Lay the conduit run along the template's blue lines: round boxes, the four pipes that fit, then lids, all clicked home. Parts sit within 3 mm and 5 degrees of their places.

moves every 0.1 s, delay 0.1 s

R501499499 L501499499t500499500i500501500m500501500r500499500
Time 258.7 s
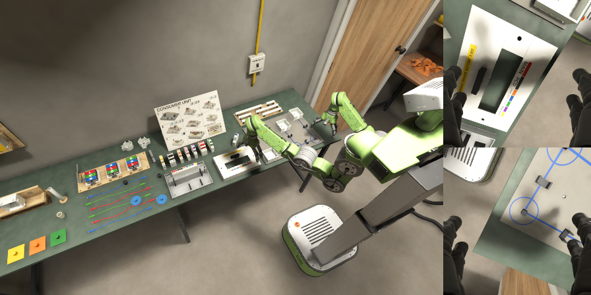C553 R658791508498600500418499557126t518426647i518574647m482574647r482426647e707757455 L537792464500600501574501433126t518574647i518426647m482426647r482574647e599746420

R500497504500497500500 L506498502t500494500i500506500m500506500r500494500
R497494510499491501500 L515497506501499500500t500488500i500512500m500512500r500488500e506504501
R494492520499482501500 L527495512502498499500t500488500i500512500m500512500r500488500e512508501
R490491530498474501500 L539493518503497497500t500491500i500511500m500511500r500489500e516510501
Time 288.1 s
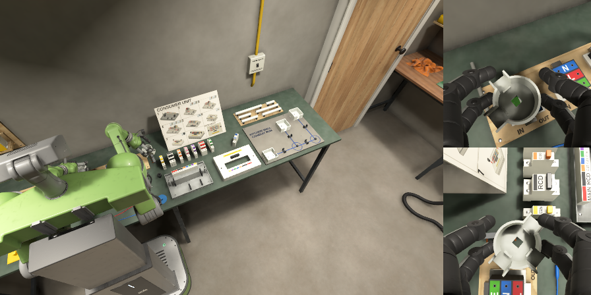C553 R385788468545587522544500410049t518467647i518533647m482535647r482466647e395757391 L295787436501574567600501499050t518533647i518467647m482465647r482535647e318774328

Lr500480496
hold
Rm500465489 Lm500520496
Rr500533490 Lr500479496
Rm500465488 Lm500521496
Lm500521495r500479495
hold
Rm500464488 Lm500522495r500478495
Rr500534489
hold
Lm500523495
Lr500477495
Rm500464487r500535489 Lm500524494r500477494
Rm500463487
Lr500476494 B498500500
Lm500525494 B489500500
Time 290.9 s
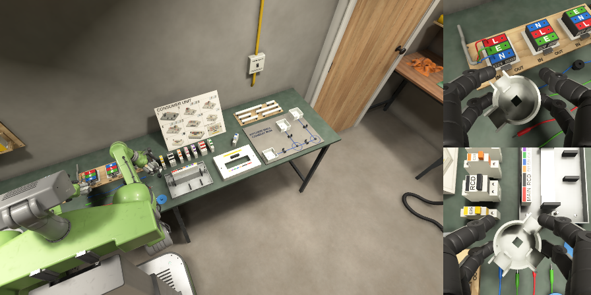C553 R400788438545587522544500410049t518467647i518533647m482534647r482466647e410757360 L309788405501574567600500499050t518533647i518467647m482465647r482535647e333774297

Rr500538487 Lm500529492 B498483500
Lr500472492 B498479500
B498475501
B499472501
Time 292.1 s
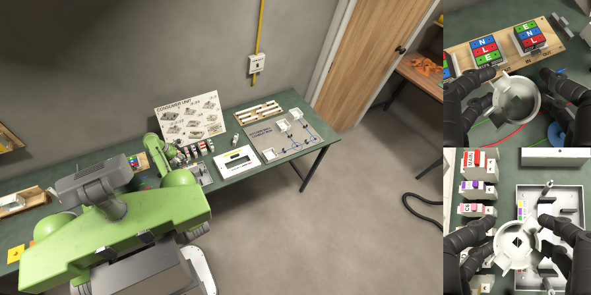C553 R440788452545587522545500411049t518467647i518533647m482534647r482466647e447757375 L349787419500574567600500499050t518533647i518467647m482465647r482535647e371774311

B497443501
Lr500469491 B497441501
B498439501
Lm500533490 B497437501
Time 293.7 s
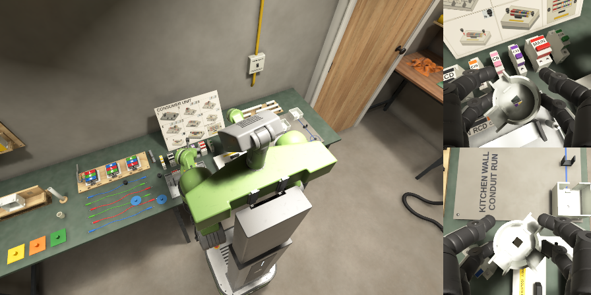C553 R545788496544587523546500411049t518467647i518533647m482534647r482466646e552757417 L454787461499574567600501500050t518533647i518467647m482465647r482535647e476774353

Lm500536488 B497429502
B497430501
B497432501
Lr500465489 B497434501
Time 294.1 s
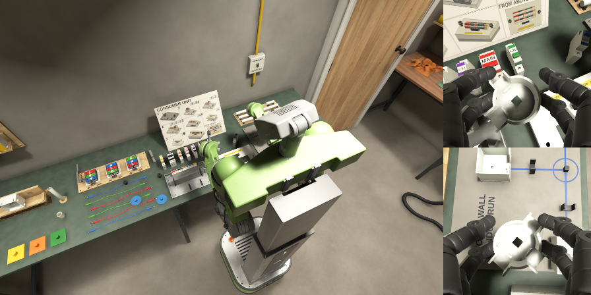C553 R573788508544587523546500411049t518467647i518533647m482534647r482466646e580757429 L482787473499574567600501501050t518533647i518467647m482465647r482535647e505774365

B497435501
B497436501
Lm500537487r500465488 B497438501
Lr500464488 B497440501
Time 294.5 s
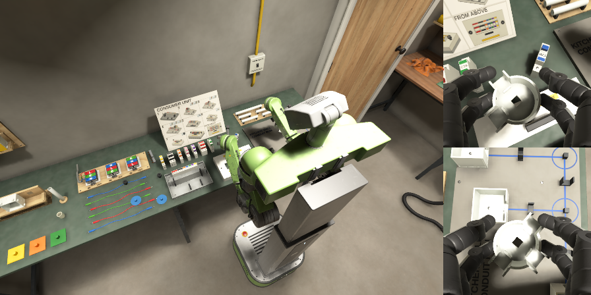C553 R598788518544587523546500411049t518467647i518533647m482534647r482466646e606757440 L508787483499574567600501501050t518533647i518467647m482465647r482535647e531774375

B497443501
B498445501
Lm500538487 B498448501
B498451500
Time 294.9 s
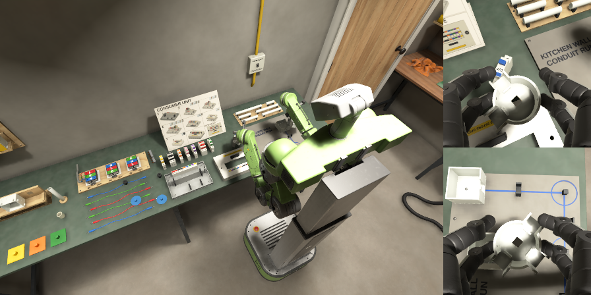C553 R620788528544587523547500412049t518467647i518533647m482534647r482466646e629757450 L530787493499574567600501501050t518533647i518467647m482465647r482535647e554774385

Lr500463488 B498454500
Lr500463487 B498457501
Lm500538486 B498461501
B498464501
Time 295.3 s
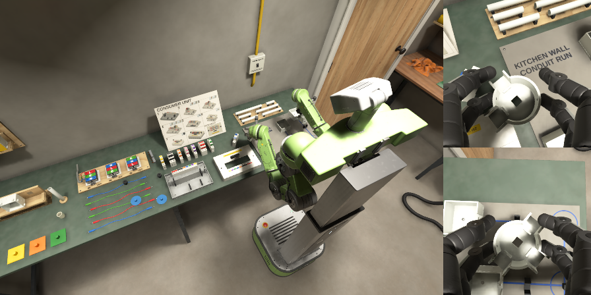C553 R638788536544587523547500412049t518467647i518533647m482534647r482466646e647757458 L548787500498574567600501502050t518533647i518467647m482466647r482535647e572774393

Lr500462487 B499467500
B499471500
B499475500
Lr500462486 B499478501
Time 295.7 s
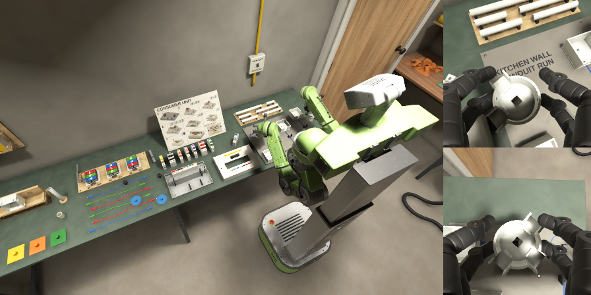C553 R650788541544587523547500412049t518467647i518533647m482534647r482466646e660757464 L560787506498574567600501502050t518533647i518467647m482466647r482535647e586774398

B499482501
Lr500461486 B499486500
B499490500
B500494500
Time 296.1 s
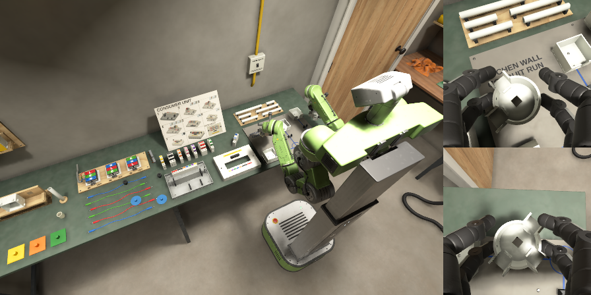C553 R657788544544587523547500412049t518467647i518533647m482534647r482466646e668757467 L567787508498574567600501502050t518533647i518467647m482466647r482535647e593774401

hold
hold
hold
hold
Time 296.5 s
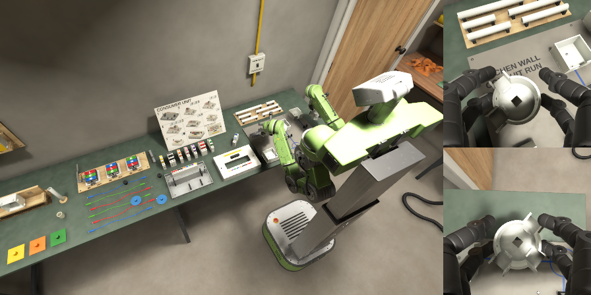C553 R657788544544587523547500412049t518467647i518533647m482534647r482466646e669757467 L568787509498574567600501502050t518533647i518467647m482466647r482535647e594774402

hold
hold
hold
hold
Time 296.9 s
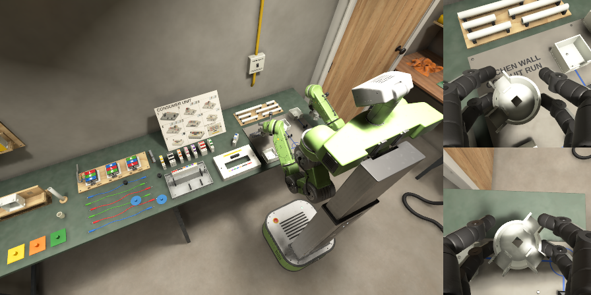C553 R658788544544587523547500412049t518467647i518533647m482534647r482466646e669757467 L568787508498574567600501502050t518533647i518467647m482466647r482535647e594774402

hold
R500498499 L500499499
R500494499e500494500 L500494499e500494500
R501486499e500486500 L501485499e500486500
R501478499e500480500 L501478499e500480501
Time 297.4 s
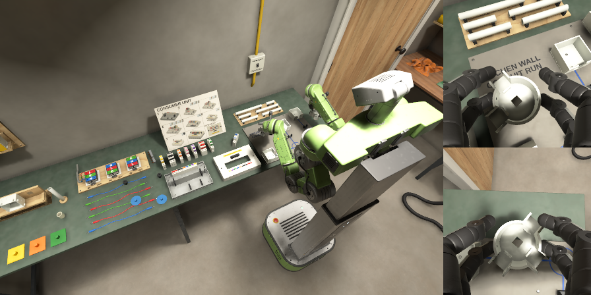C553 R657786544544587523547500412049t518467647i518533647m482534647r482466646e669756467 L567785509498574567600500502050t518533647i518467647m482466647r482535647e594774402

R501474499e500477501 L501474499e499478502
R500473499e499476501 L500473499e499476502
R500477499e500477500 L500477499e500477500
R500484499e500482500 L500484499e501480498
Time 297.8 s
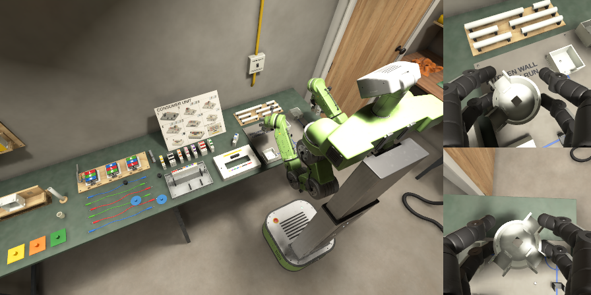C553 R657775544544587523547500412049t518467647i518533647m482534647r482466646e669747468 L568775509498574567600501502050t518533647i518467647m482466647r482535647e594764402

R500492499 L501492499
hold
R501499499
L500498499
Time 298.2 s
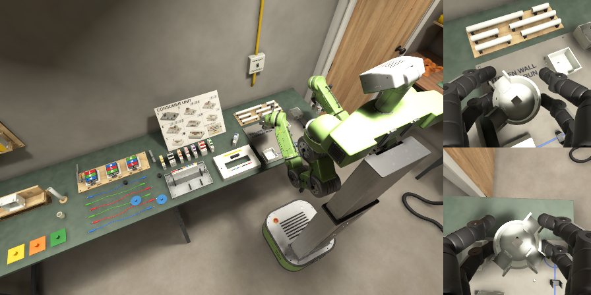C553 R657772544544587523547500412049t518467647i518533647m482534647r482466646e669742468 L568772509498574567600501502050t518533647i518467647m482466647r482535647e594759402

hold
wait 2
R498505499499506503500
R495511499498512506500
R492518498497520510500
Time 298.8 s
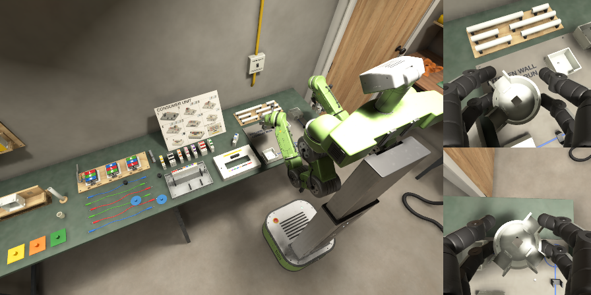C553 R657773544543588521544500410049t518467647i518533647m482534647r482466646e669742468 L568772508498574567600501502050t518533647i518467647m482466647r482535647e594759402

R489524496496526513500
R488526494497530514500
R487525491499531514500e502507506
R486523487501531512500e504509499 Le500499500
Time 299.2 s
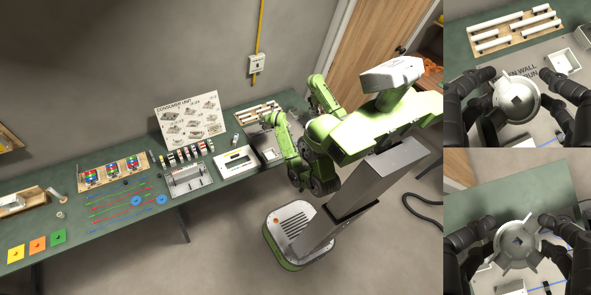C553 R652783542532595503509500400049t518467647i518533647m482534647r482466646e668743474 L567772509498574567600501502050t518533647i518467647m482466647r482535647e594759402

R486521483502531511500
R485520480503532509500e506514488
R483518477503532507500e506510484
R482515473503533505500e506511481 Le500500501
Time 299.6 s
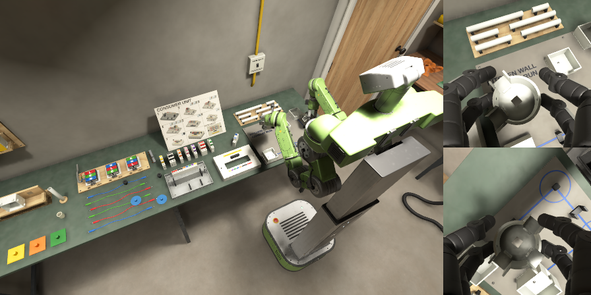C553 R646793535516599494463500407049t518467647i518533647m482534647r482466646e670749472 L568772508498574567600501502050t518533647i518467647m482466647r482535647e595758402

R481513468502534503500e506509479
R480509464501534501500e505504479
R479507460499534499500e504501481
R480506460496533499500e503499486 Le499503502
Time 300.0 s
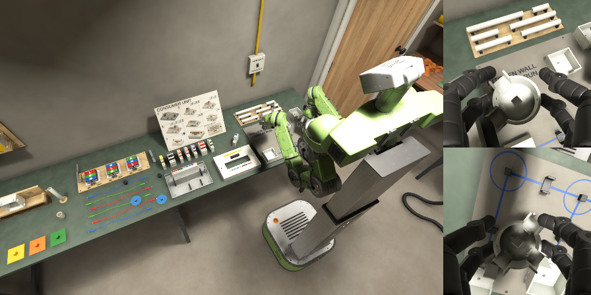C553 R637799522508599492424501435049t518467647i518533647m482534647r482466646e672752463 L568772509498574567600501502050t518533647i518467647m482466647r482535647e595758402

R480505462494533498500e502498490
R482506466491533498500e500500495
R483506470489532499500e500499498
R485507474487531500500e501501499
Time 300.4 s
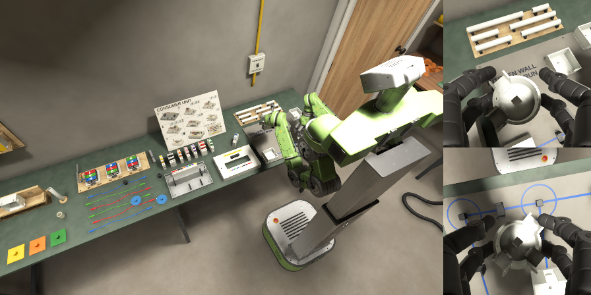C553 R628802506504598481402500479049t518467647i518533647m482534647r482466646e673752458 L567772508498574567600501502050t518533647i518467647m482466647r482535647e594759402

R487507478486530501500e502503500
R490507483485528503500e503505501
R492506488485524504500e504506501
R495504493489518504500e503509501 Le500500501
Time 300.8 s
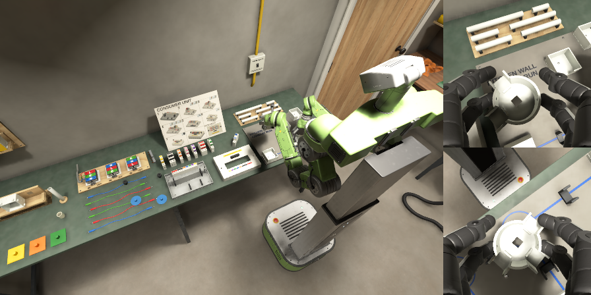C553 R622805496491592463403500523049t518467647i518533647m482534647r482466646e674753458 L567772508498574567600500502050t518533647i518467647m482466647r482535647e594759402

R498503496493511503500
hold
R500500499499501501500
hold
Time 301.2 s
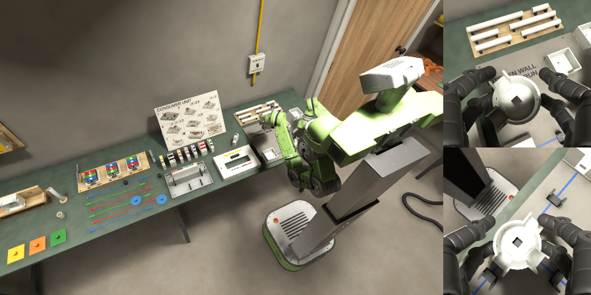C553 R620806493480587454408500540049t518467647i518533647m482534647r482466646e675756458 L568772508498574567600500502050t518533647i518467647m482466647r482535647e594759402

hold
R501504501500501499500
R502509503499502498500
R502511502
